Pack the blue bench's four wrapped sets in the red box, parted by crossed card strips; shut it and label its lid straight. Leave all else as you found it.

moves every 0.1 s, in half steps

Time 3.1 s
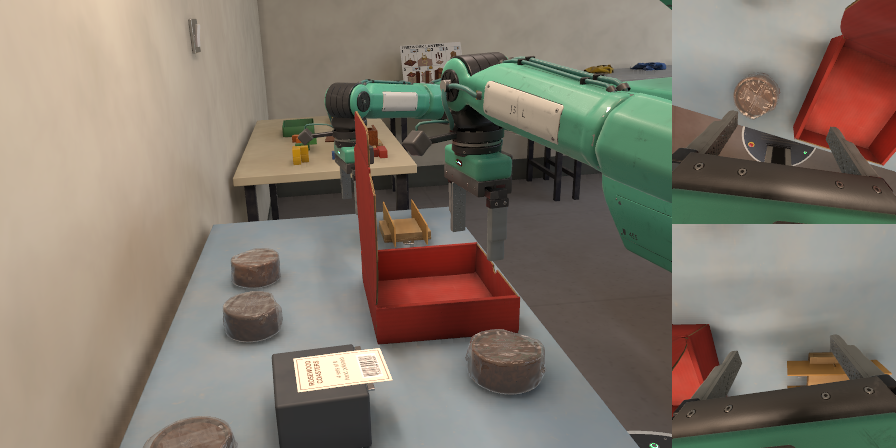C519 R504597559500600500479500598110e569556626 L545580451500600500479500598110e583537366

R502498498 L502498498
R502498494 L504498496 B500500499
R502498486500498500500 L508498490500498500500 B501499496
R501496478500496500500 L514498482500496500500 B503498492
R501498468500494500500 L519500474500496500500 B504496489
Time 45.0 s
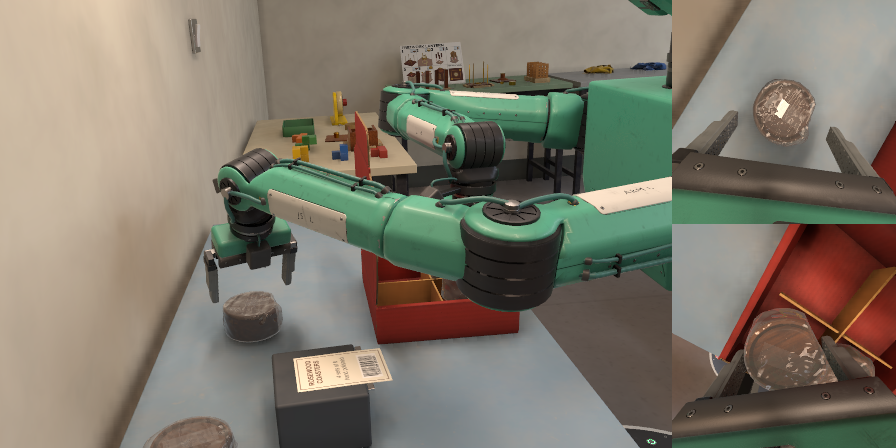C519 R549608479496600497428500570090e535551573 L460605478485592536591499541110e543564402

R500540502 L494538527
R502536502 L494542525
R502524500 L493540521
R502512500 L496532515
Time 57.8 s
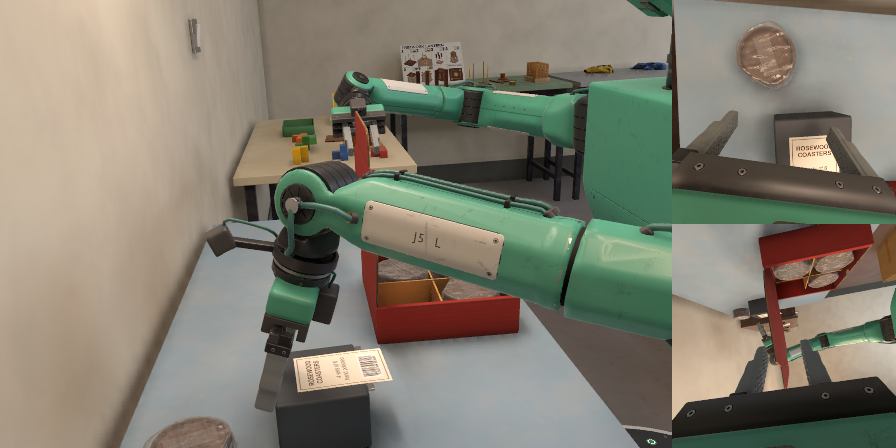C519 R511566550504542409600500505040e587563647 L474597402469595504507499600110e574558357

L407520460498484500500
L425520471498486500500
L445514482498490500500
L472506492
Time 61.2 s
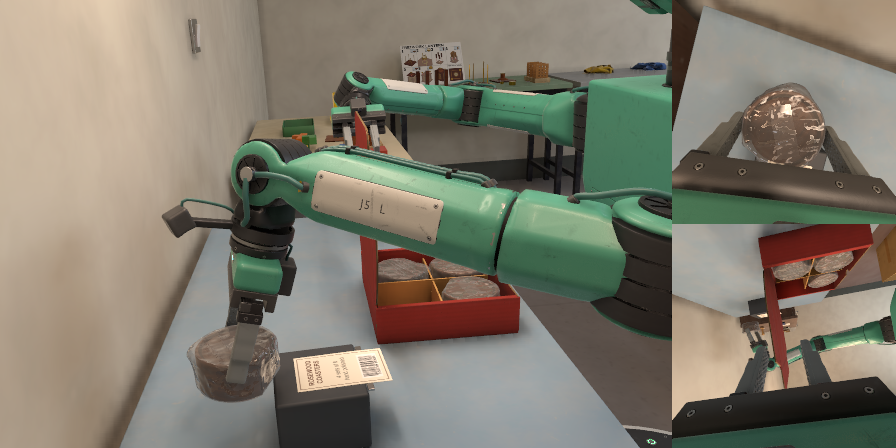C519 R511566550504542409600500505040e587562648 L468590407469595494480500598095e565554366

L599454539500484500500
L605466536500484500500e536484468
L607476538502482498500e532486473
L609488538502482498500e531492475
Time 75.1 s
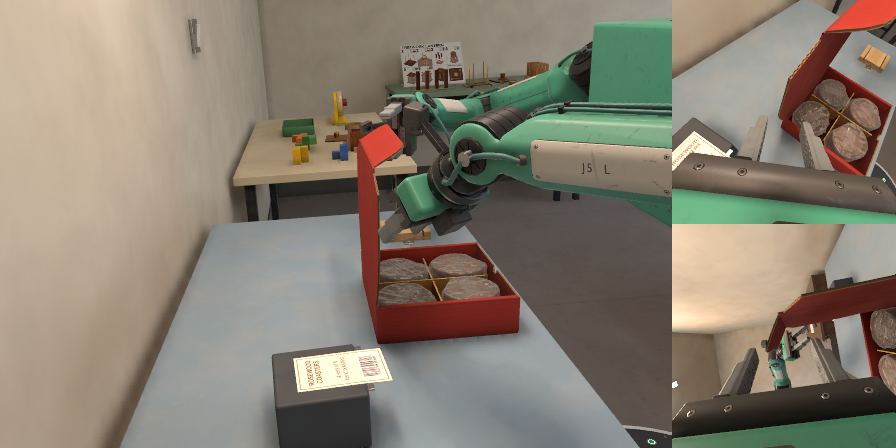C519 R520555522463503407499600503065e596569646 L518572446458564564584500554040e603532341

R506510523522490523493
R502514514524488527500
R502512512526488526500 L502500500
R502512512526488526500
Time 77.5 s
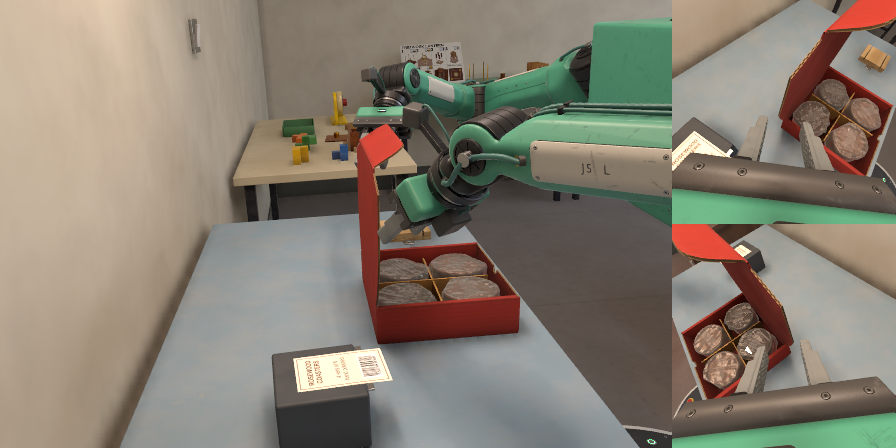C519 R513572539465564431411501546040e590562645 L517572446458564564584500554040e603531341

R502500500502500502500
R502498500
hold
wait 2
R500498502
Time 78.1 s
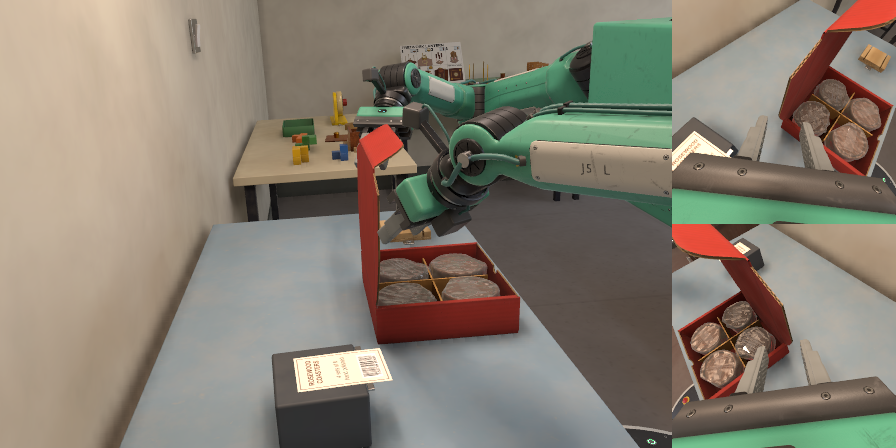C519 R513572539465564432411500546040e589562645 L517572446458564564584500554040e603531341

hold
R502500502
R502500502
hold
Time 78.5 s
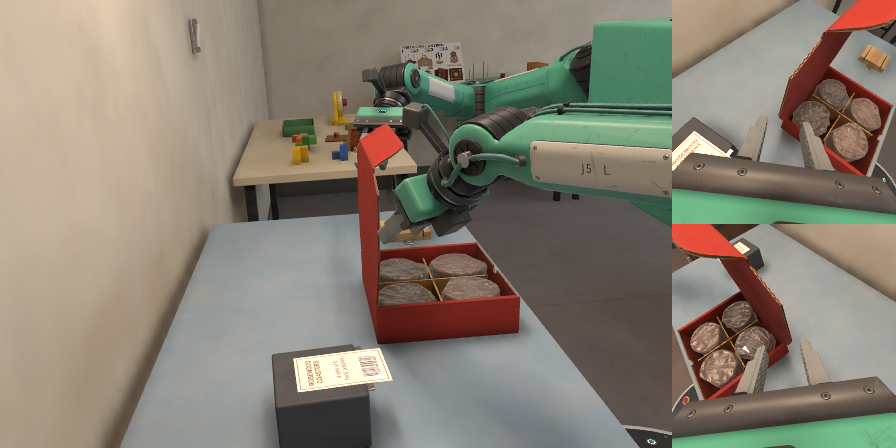C519 R512572539465564432411500546040e590562645 L517572446458564564584500554040e603531341

hold
R496498486500500500497 L494498513500500500497
R489498469500500500497 L486498528
R482498452e453512471 L478500544
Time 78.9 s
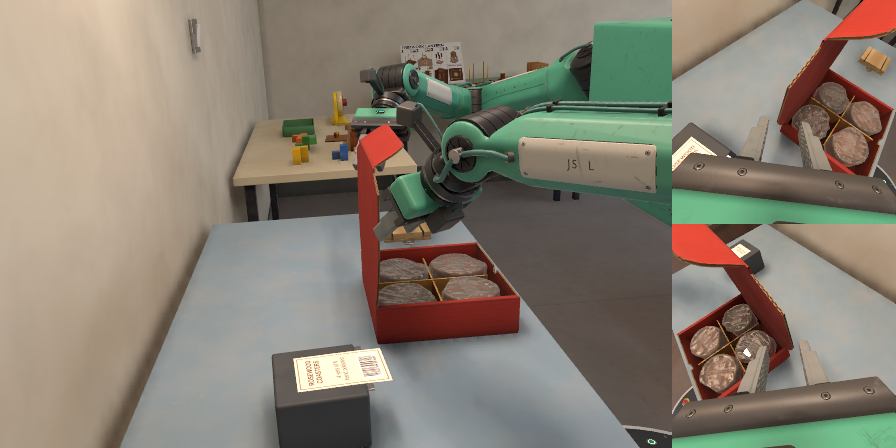C519 R511572535465564432411500546037e587563643 L515572450458564564584500554037e599531342

R480498447500502500493 L476500552500498500492e438484532
R489498453500504500500 L483498547500494500500
R499498466500508500492 L495496535500492502492
R511498478500510502500 L508496523500490502500
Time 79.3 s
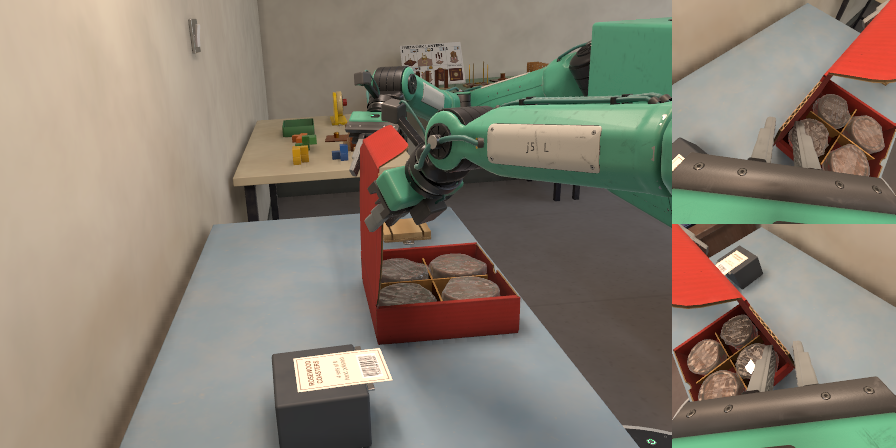C519 R508572526462565434413500550022e578565637 L512572459456564563582500558022e590528347

R518496485498512502492 L514498514500488500492
R519498491498516500500 L518498509500484500500
R517500491500520500494 L515498508500478500493
R515500492500526500500 L512498510500472500500
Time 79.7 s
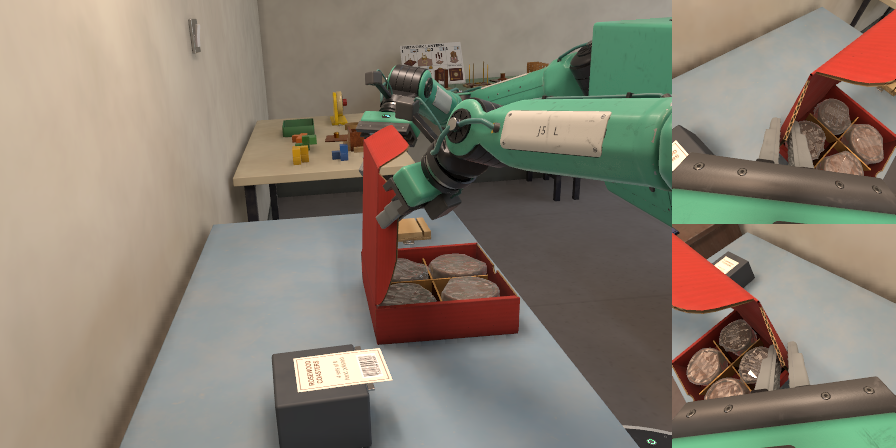C519 R511572525454564439420500560010e578566637 L515572460448565556573500568010e589528348

R513500492500532500500 L509500509500466500500
R513500492500536500500 L507498509500464502500
R511500490500538500500 L508498511500462502500e461502524
R511498490500540500500 L506498511500460500500
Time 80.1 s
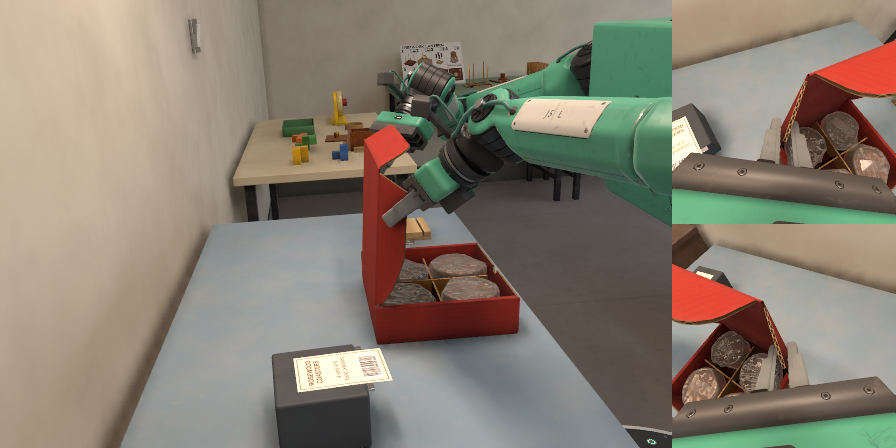C519 R513572523440565453439500579010e574568633 L517572462435564541553500585009e584529351

R509498491500538500500 L506498511500462500500
R507498493498532500500 L505496509500470502500
R507498495498520500500 L507496507500480502500
hold
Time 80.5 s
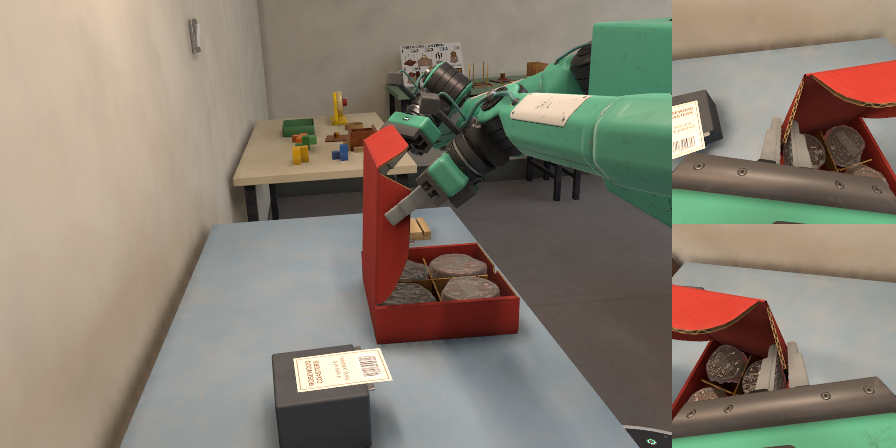C519 R514572522432564465455500589010e568571626 L517572463428564528536500593008e575529357

hold
hold
R502498500
L502498500
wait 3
R502498502500502500509 L502500498500498500510
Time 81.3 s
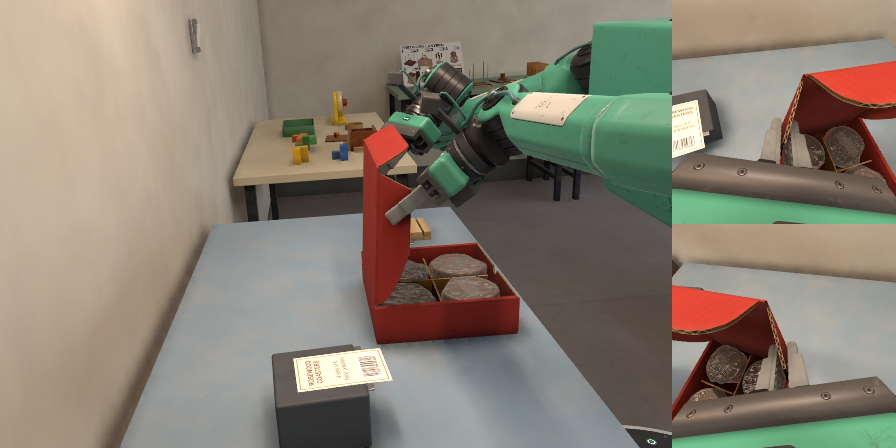C519 R514572522432564465455500589010e568571626 L517572463428564528536500593008e575529357

R501500504500502500521 L499500496500498498523
R495498509 L496500488500500498500
R492498515500498500508 L493498483500502500508
R497498521500496500500 L501500478500504500500
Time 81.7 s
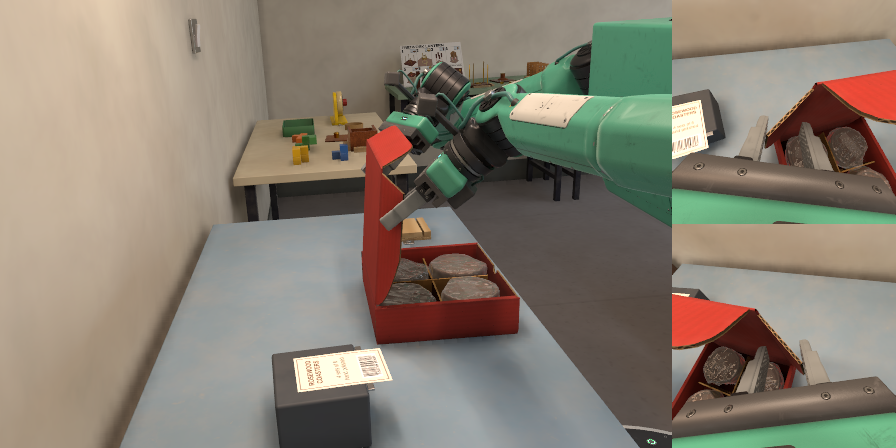C519 R512572524432564466455500589039e569571627 L516572461428564527536500593040e577530355

R510498525500496500500 L510500476500504500500
R525498531 L528498473
R535500533500498500492 L540500472500500500492
R526504534 L529504467
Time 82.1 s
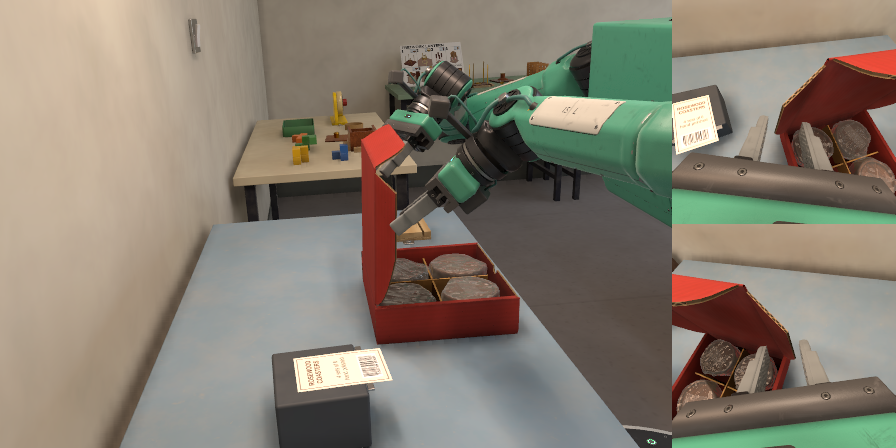C519 R516572530432564464454501589031e576569634 L520573456429564529537500593032e584531350

R509508535500500500492 L511506466500500500492
R493510533 L497508466
R489510532500500500492 L493510467500500500492e533500481
R492506524 L494508475
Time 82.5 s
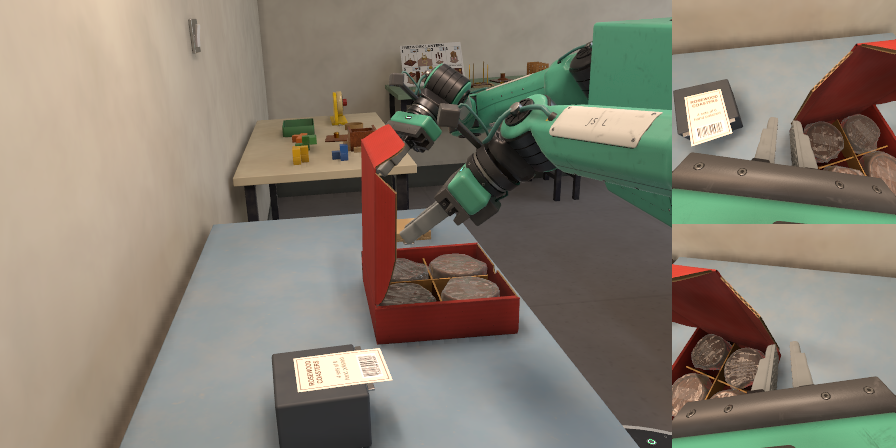C519 R516574537432564464453500588015e584567640 L521575448429564529537500593016e592532345

R497502517500500500493 L498504484500500500493
R499500508
R500500502500500500497 L502498498500500500497
L502498500
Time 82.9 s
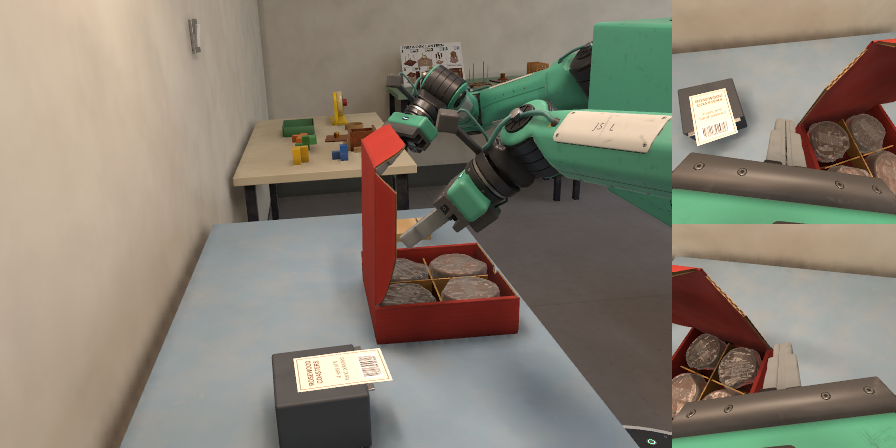C519 R515575539432564464453501588000e586566642 L520575446429564529538500593000e595532344

hold
R500498498 L498498502
R484494490 L483494507
R471492480500502502500 L468492515500502500500
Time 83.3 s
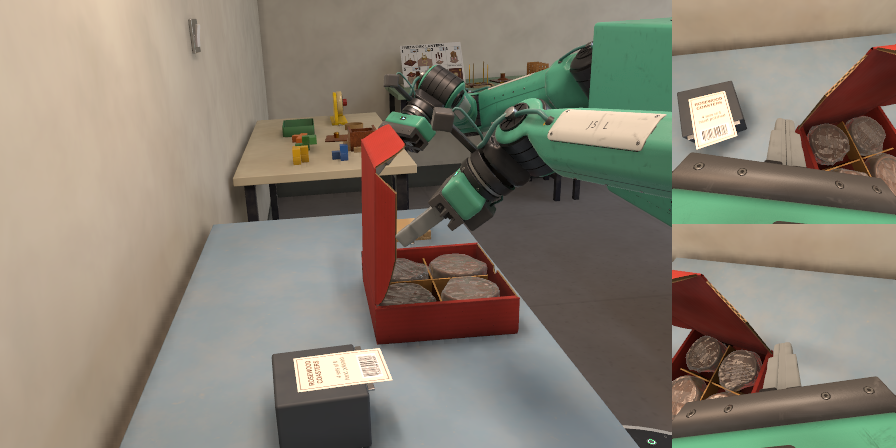C519 R513574538432564464453500588000e584567641 L518575447429564529538500593000e593532345

R474494474 L469494523
R489496471 L484496527
R506496475 L502498526
R517498479 L512498522
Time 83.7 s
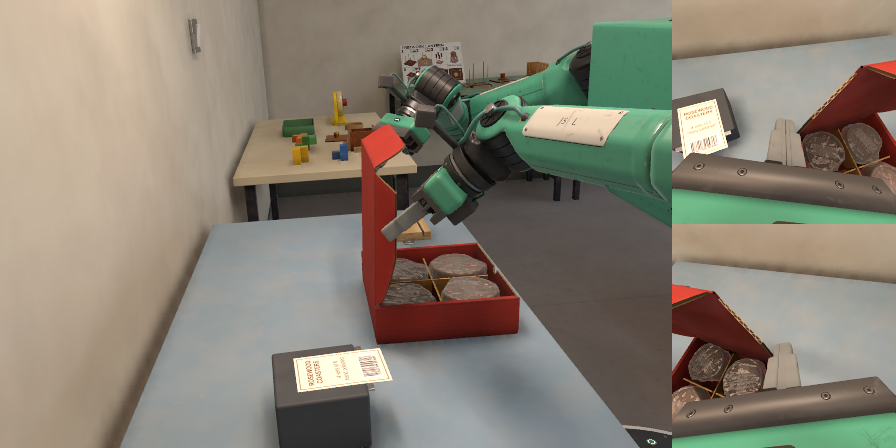C519 R511574532432564465454500589000e578570635 L515574452429564529538500592000e587531349

R524500482500500500500 L519500521
R526504484 L525502518
R530506485500498500500 L527504518500502500500
R530506483500494500500e498500498 L527506520500504500500
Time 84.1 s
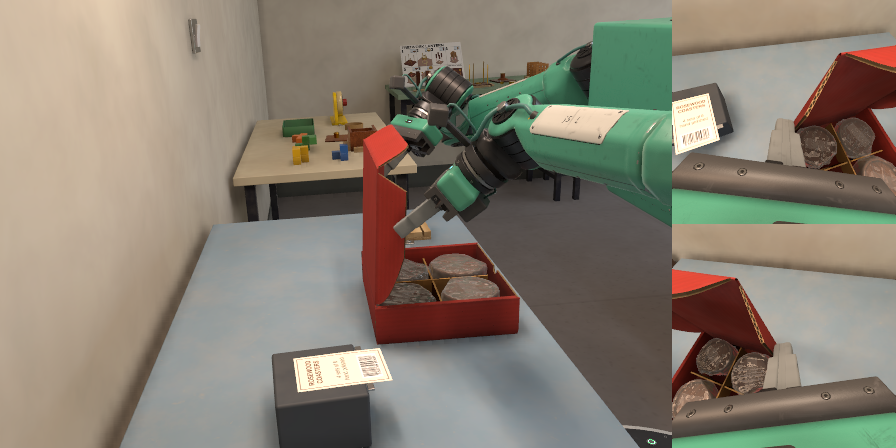C519 R516575529432564464454500589000e576571633 L520575456429564529539500592000e584532350

R528506482500490498500 L526504524500510500500
R525504480500484498500 L522504527500516500500e496496503
R521504481500476500500 L518504524500524500500e509494493
R517502481500470500500 L514502522502532500500e517496491
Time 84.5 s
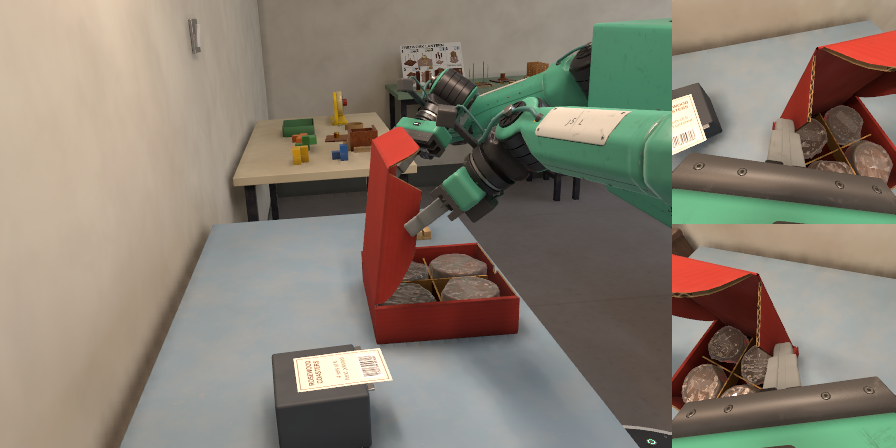C519 R520576525437564456442499582000e577570634 L524576460434565538550501586000e584531350

R512502484500464500500 L509502519502536500500e521496489
R508502487498462500500 L506502515502538500500
R508502489498460498500 L506502515500540500500
R508502487500460498500 L506504515500540500500
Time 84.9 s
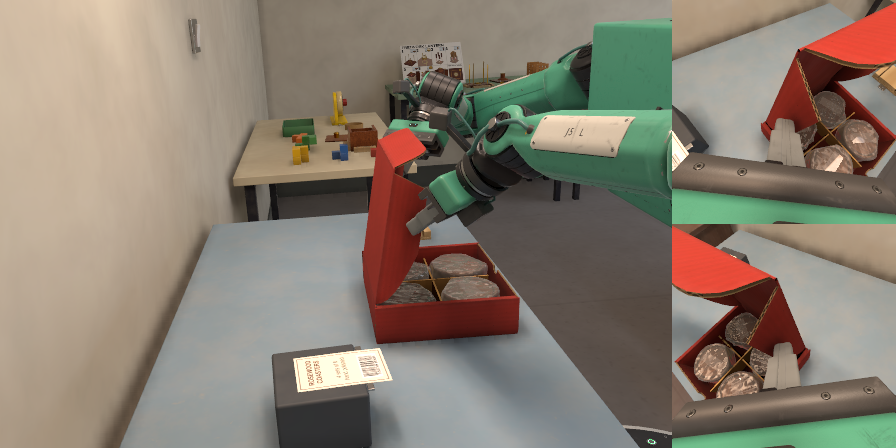C519 R522576523452564441423500563000e581567638 L525577463447565555572500570000e589530347

R510504488500464500500 L510506515500538500500
R517508489500468500500 L516510512502532500500
R527516492500474500500 L526516510502526500500
R534522495500482500500 L531522507500518500500e505500495
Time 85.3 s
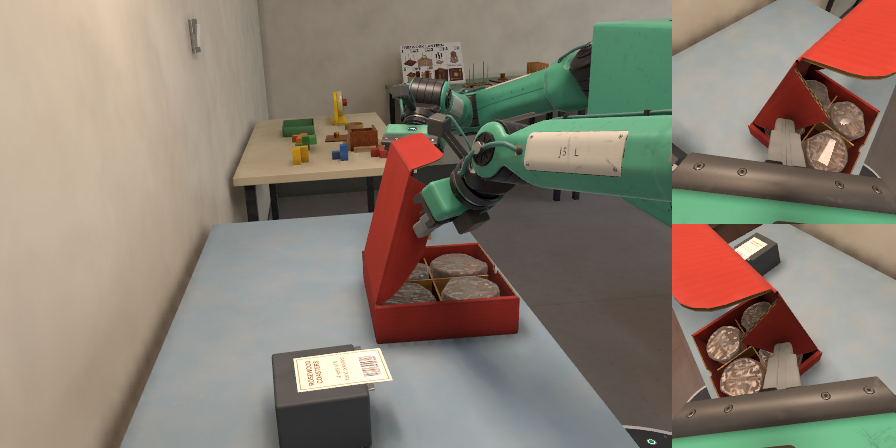C519 R526579521465564432411500546000e583566640 L528579465459564565585500553000e591529346

R540528498500486500500 L539528506500514500500
R540532500500488500500 L539532506500512500500
R540536500500490500500 L541536506500510500500
R536536498500490500500 L537536506500510500500
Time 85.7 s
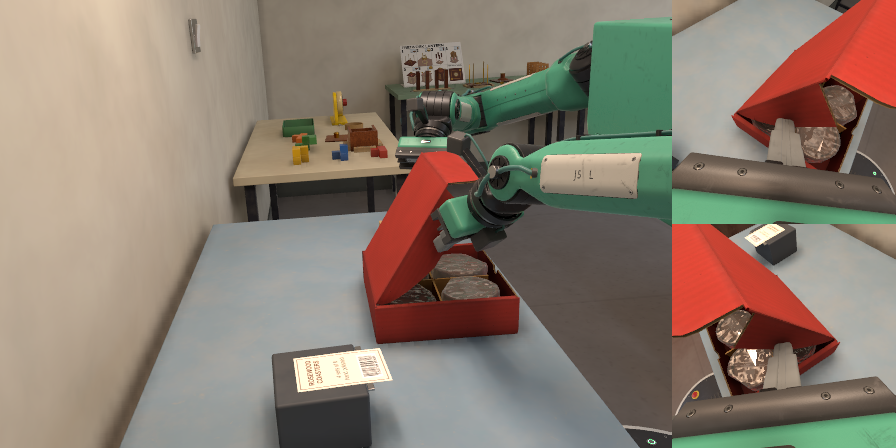C519 R534586521470564429408500538000e588567643 L536586466464564568589500546000e593531345

R534538499500490500500 L535540505500510500500
R532540499500490500500 L533542505500512500500
R528542498500488500500 L531544503500514500500
R524542498500486500500 L527542504500514498500
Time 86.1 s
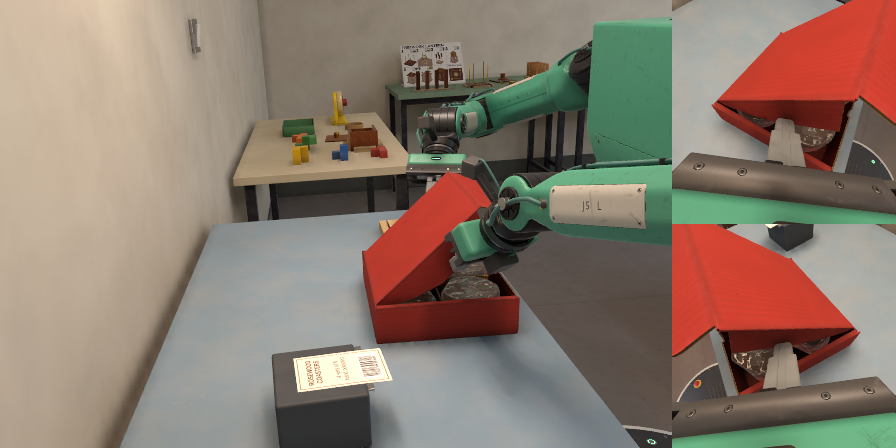C519 R539595521476564427405500531000e592569644 L542595466470564571592500539000e594535344

R520534499500488500500 L523534505500512498500
R514522500498492500500 L517524503500510500500e491498505
R508510499 L510512502
R506504499500498500500
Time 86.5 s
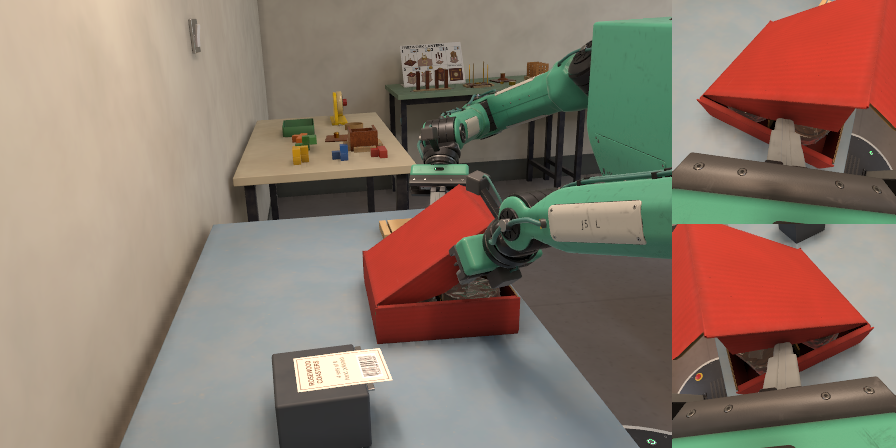C519 R541599521480564426403500526000e595570645 L544599466474564572594500534000e593535345

hold
hold
R500490514
R501478530500500500508 L502500502
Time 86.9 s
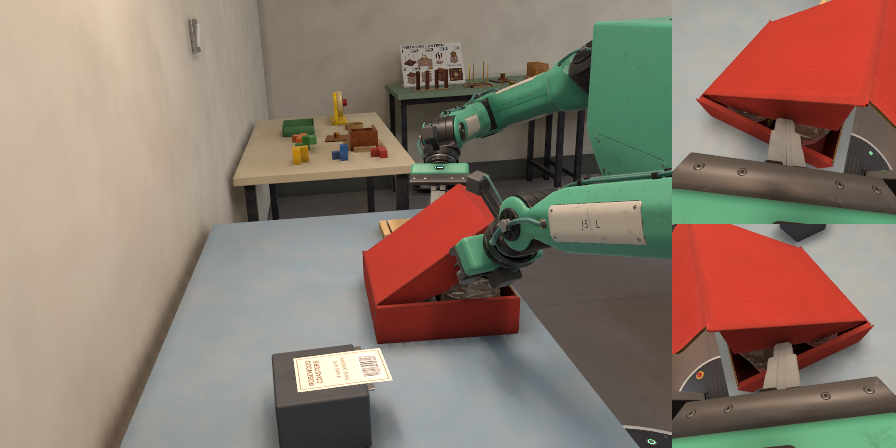C519 R542598523480564426403500526000e595569646 L544599466474564572594500534000e593535345

R508454537506498501500
R521434531512496502521
R537426515523494505500
R548430497531492507516
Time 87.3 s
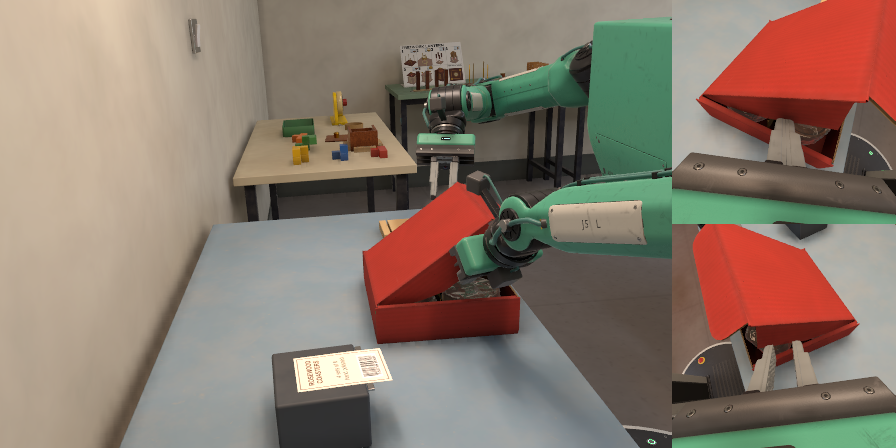C519 R547585528481572434403495522032e596561649 L544599466474564572594500534000e593535345

R550440472536490511500
R545450449538490510515e360492420
R535468428538490508500
R527480415538490508507
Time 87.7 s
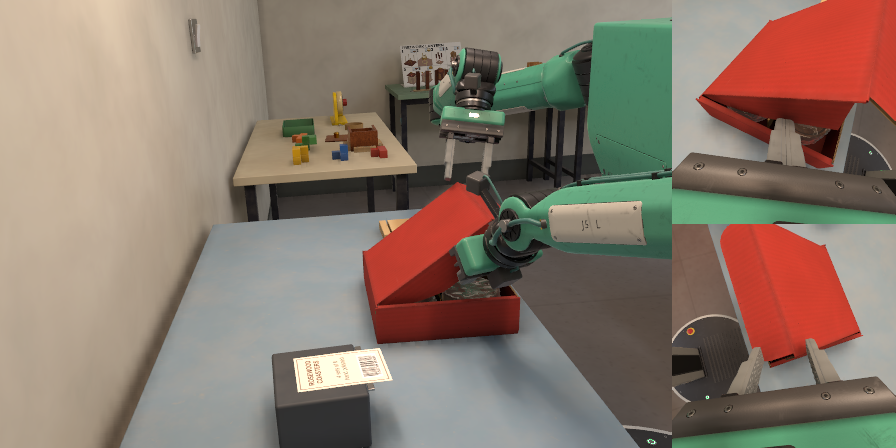C519 R555576516480586454402484512059e570559633 L544599466474564572594500534000e593536345

R521492412538490508500
R518498410538490510500
R514510419534490509500
R509520430530492508500e437456368
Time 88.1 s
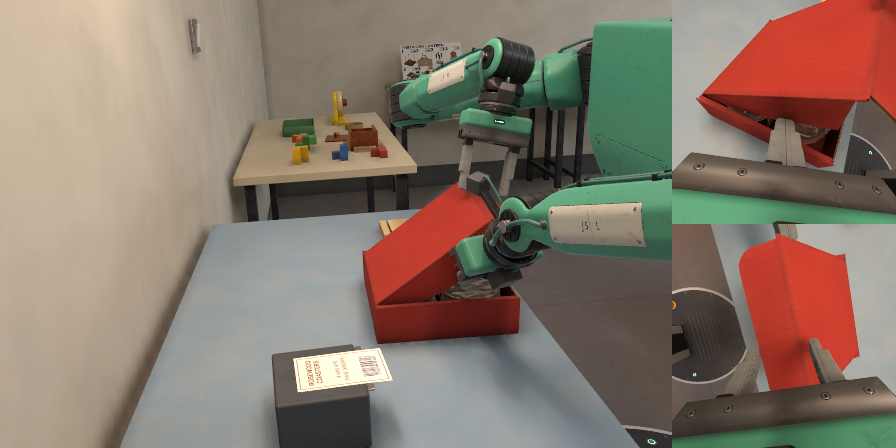C519 R558577498477594476403476500060e543552598 L544599466474564572594500533000e593536345

R501530457519494505500e467458430
R493534483e492482477 L502498502
R492530499e504508501 L503494491
R494522503 L501484480
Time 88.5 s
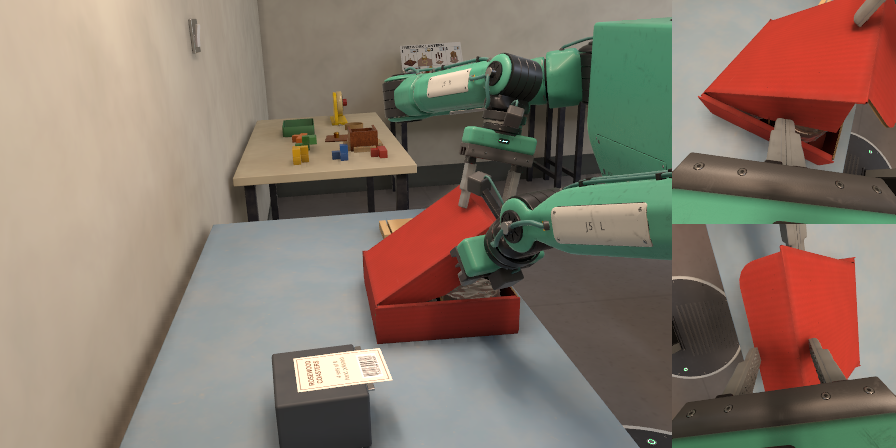C519 R557583493475595482404474497060e539547589 L544599464474565572594500534000e594535344

L491466471498502500500
R500504502500500500500 L478454473494504499500
L450462490483508497500
L427478509475512494500e420460543
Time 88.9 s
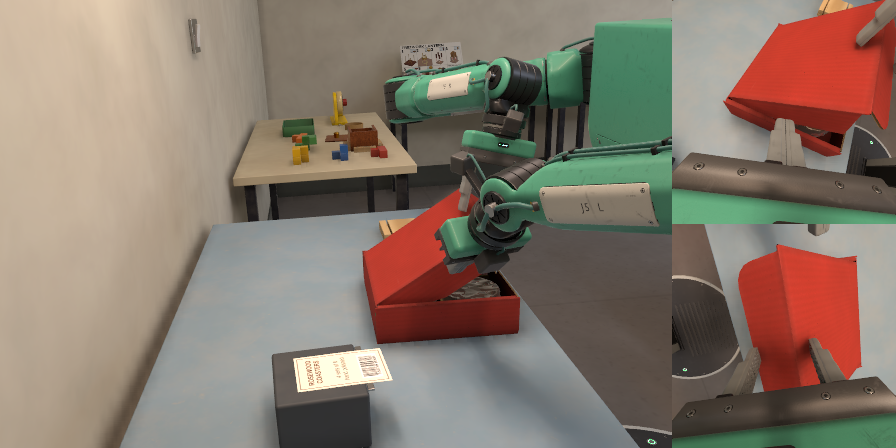C519 R557584493475595482404474497060e539548589 L537591460478570568596501530000e596531344

R500500502 L414494532471514494500e389456568
L414504546471514494500e383462581
L424516556471514494500e385470593
L433524563469514495500e387472609
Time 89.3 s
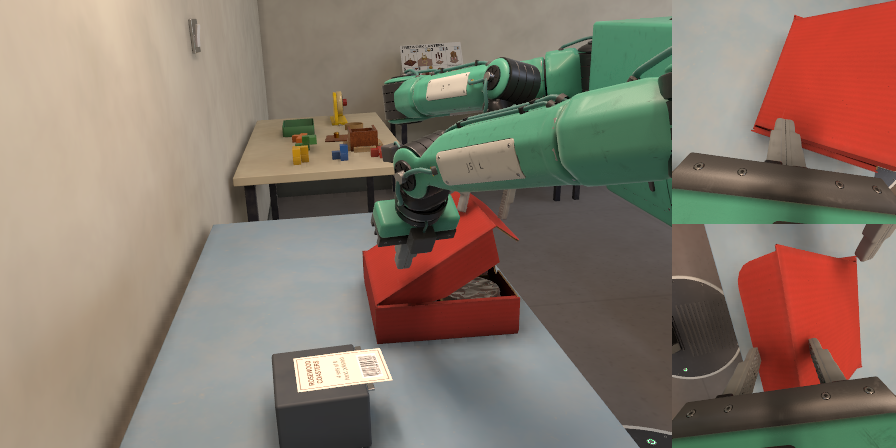C519 R557584493475595482403474497060e539548589 L519594470489584553598502519000e573523360

L440534568469514495500
L444538569469514497500
L448544569471514496500
L453548564473514496500e431508618
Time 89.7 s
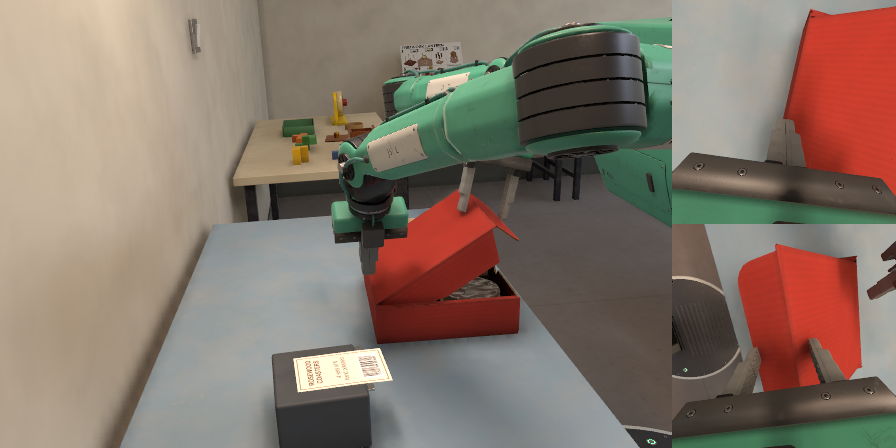C519 R557584493475595482403474497060e539548589 L507603485497594534600501508000e553521384

L471552547479510497500
L490552530486506498500
L506542511
L512528502
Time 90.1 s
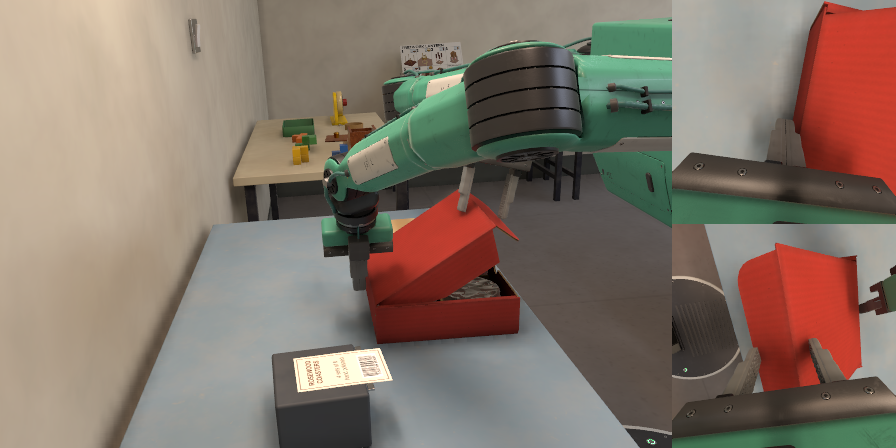C519 R557584493475595482403474497060e539548589 L505613490500597526600499503000e545524399

L512514498
L504504499
R502500500
hold
hold
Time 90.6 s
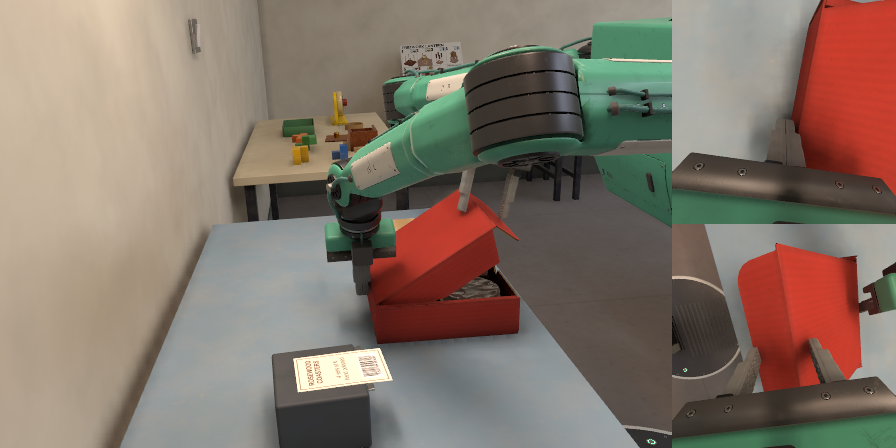C519 R557584493475595482403474497060e539548589 L506614490499597526600500504000e545525399

R498506500
R494514499
R490524500
R488530500
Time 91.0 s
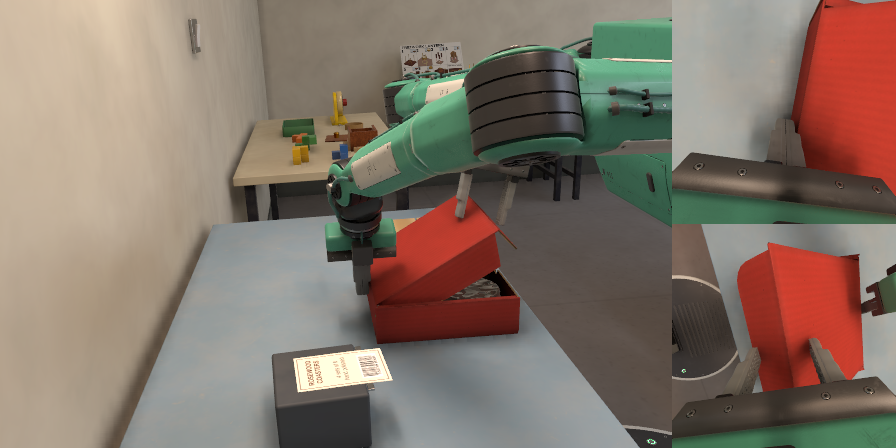C519 R555588493475595482403474497060e539550590 L506614490499597526600500504000e545525399

R486534500
R488534500
R494534499
R498536500500500500500
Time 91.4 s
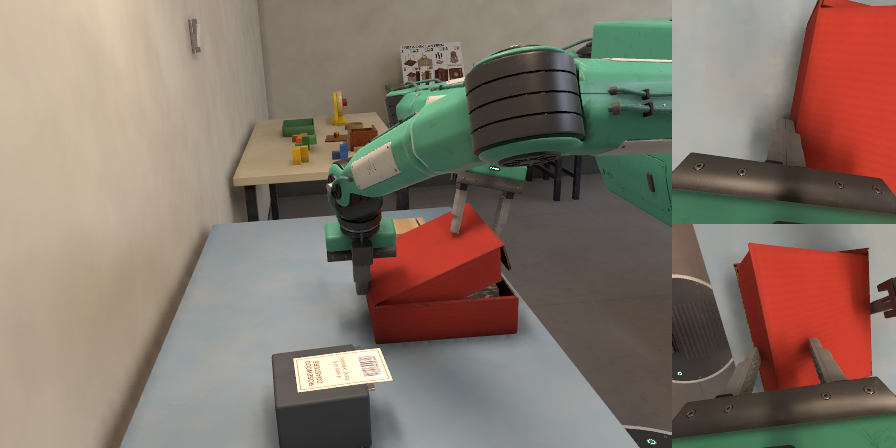C519 R554595493475595482403474497061e541554591 L506614490499597526600500504000e545525398

R502536500
R506536501
R514528502
R520518501
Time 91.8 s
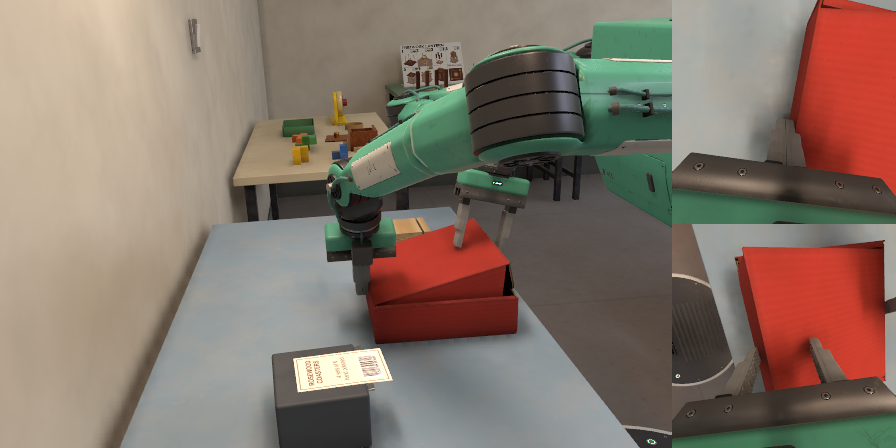C519 R555600493474595481404473497062e542558591 L506614490499597526600500504000e545525398

R525512502
R527512502
R516502500
hold
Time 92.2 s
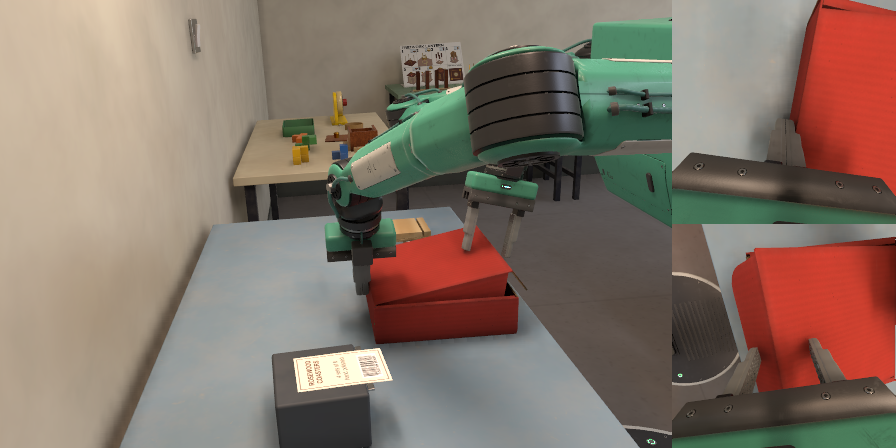C519 R559602493475595482404474497060e541560590 L506614490499597526600500504000e545525398

L502498500
hold
hold
R502504500
R502508500
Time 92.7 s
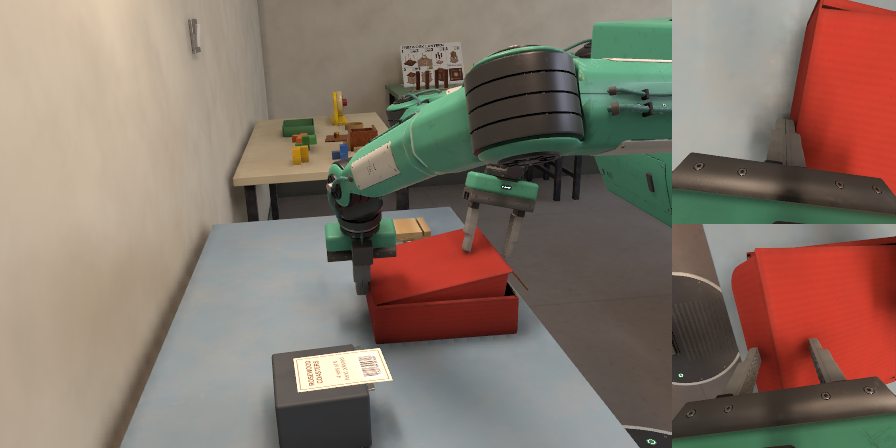C519 R559602493475595482403474497060e542560590 L506614490499597526600500504000e545525398

R504512499
R504512499
R502512500
R502510500
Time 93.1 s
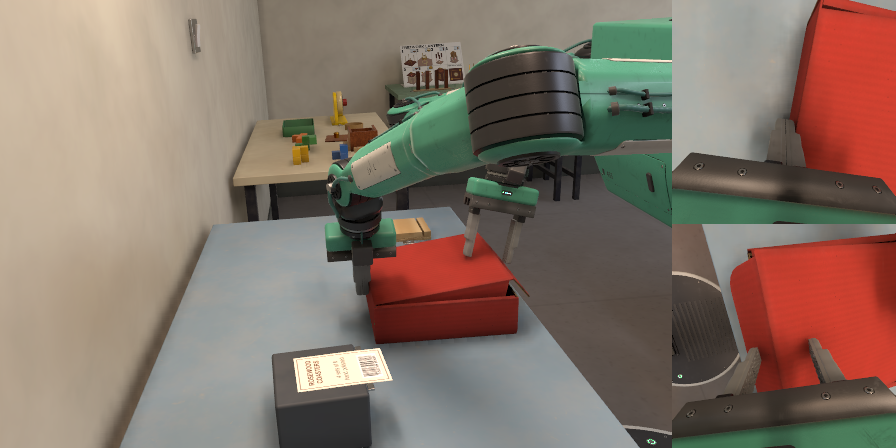C519 R559605493475595482403474497060e542561590 L506614490499597526600500504000e545525398

R504510499
R504512499
R504512499
R504512499
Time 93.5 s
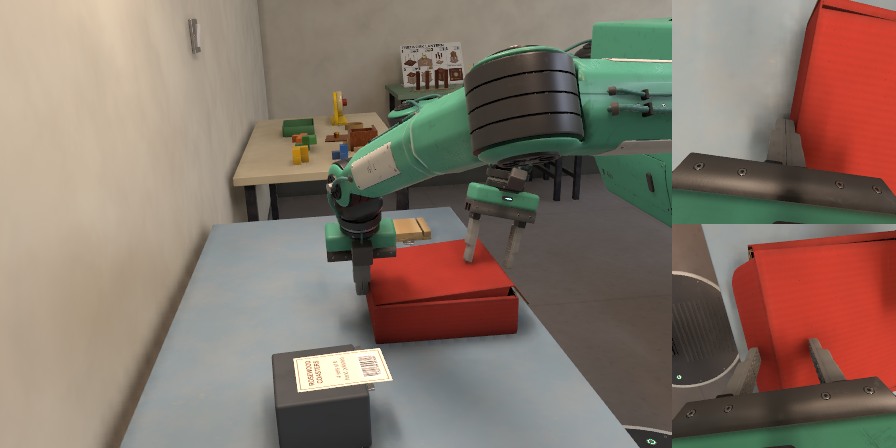C519 R559607493475595482404474497060e542563590 L506614490499597526600500504000e545525398

R504512501
R504512501
R504512501
R504512501
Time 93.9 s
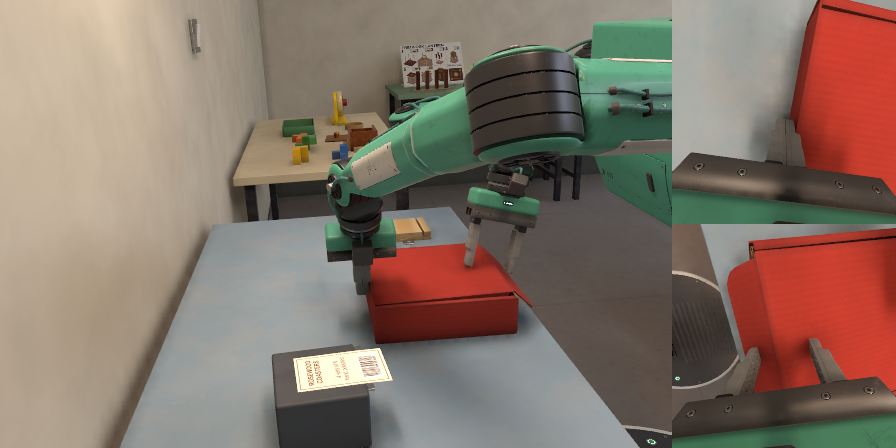C519 R560609493474595482404473497061e543564591 L506614490499597526600500504000e545525398

R504514501
R502498500500500500500
R500498500500500498500
hold
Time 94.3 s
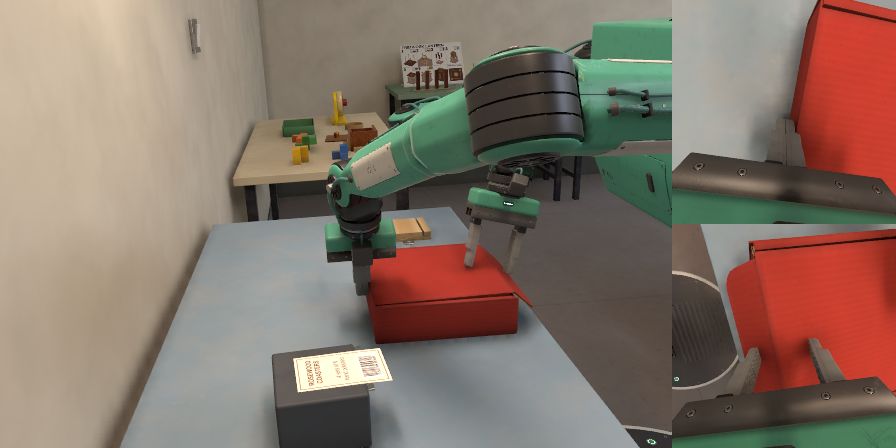C519 R559609493474595481404473497060e543564591 L506614490499597526600500504000e545525398

hold
hold
hold
R502492502
R500486502
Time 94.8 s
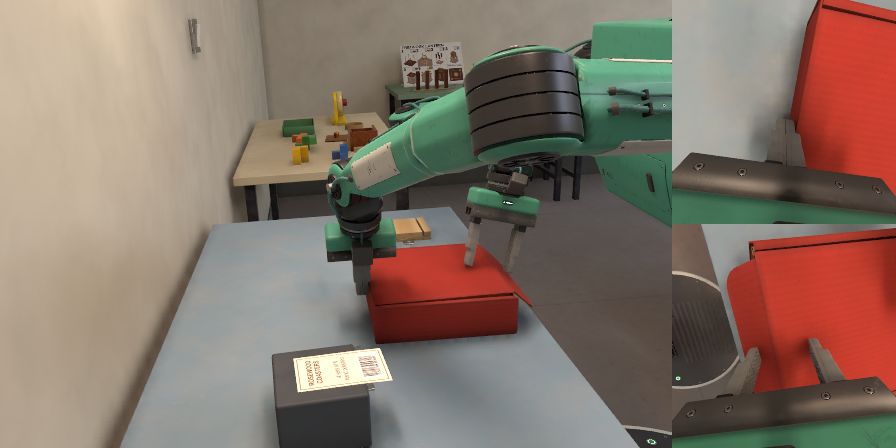C519 R560609494475595481404474497060e543564591 L506614490499597526600500504000e545525398

R498474500
R498466500
R498460500
R498462498
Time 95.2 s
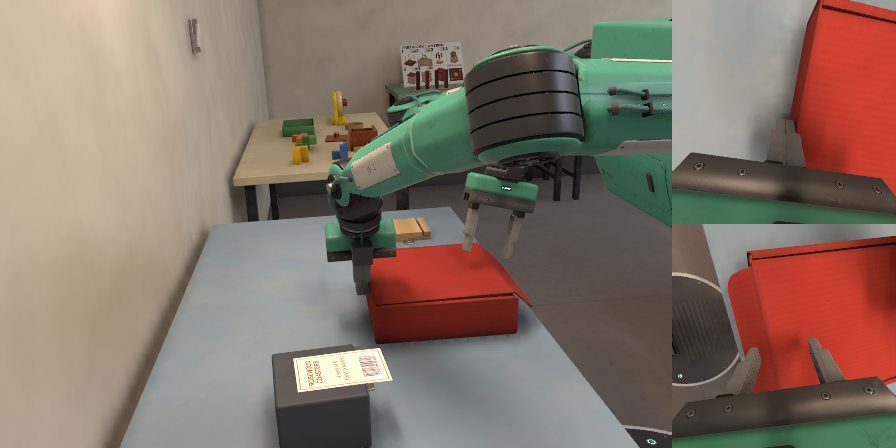C519 R559602494475595481404474497060e542561591 L506614490499597526600500504000e545525398

R496462499
R498466500
R498474500
R500484500
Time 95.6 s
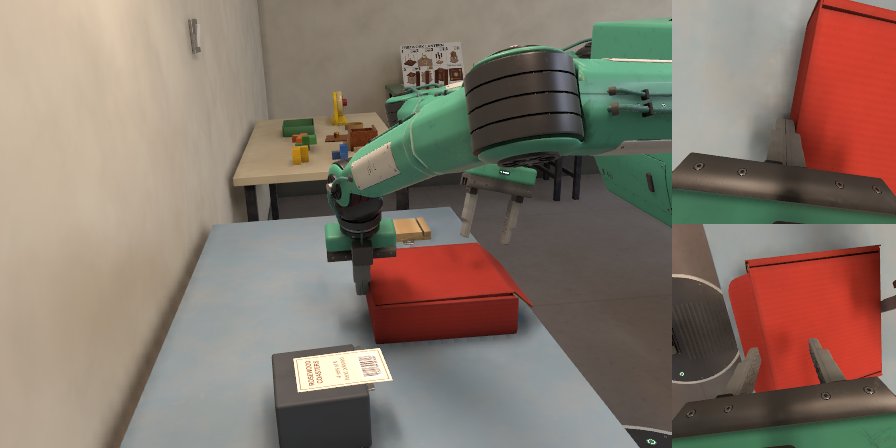C519 R558595494475595481404474497060e541556590 L506614490499597526600500504000e545525398

R500492500
hold
hold
hold
R506506499501500506508
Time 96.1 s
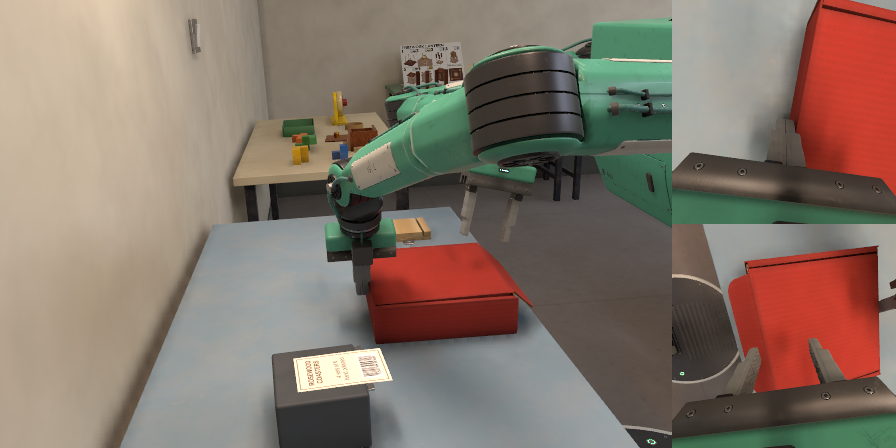C519 R558595494475595481404474497060e541556590 L506614490499597526600500504000e545525398

R511514494502500512526
R519526489501502522500
R522532484499500531518
R526536484499500533500
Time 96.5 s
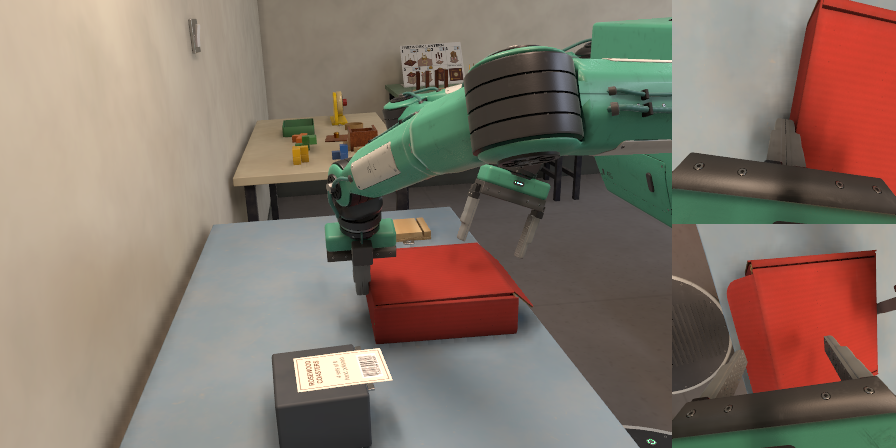C519 R561600491461590482409460497103e539559583 L506614490499597526600500504000e545525398

R522534486499500531506
R517532489500500524500
R509532493499500516500
R499528496
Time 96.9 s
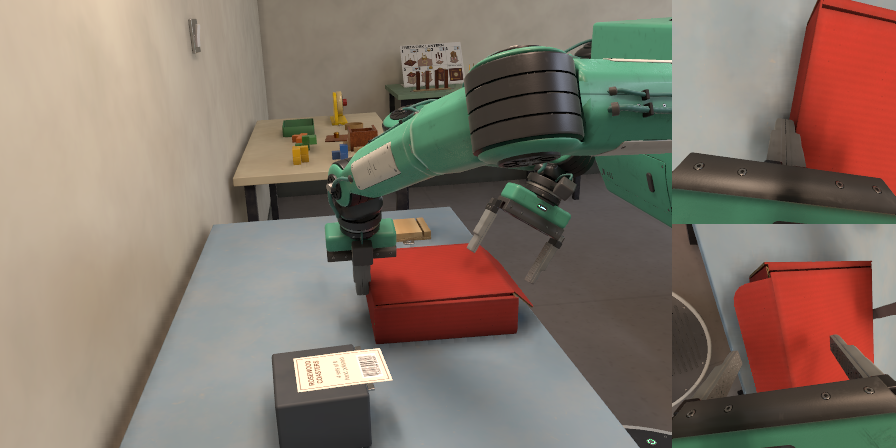C519 R564608489445582481417444498109e539564573 L506614490499597526600500504000e545525398

R494526501500500502500
R490522502
R492516499e502500512
R494510501e501494508
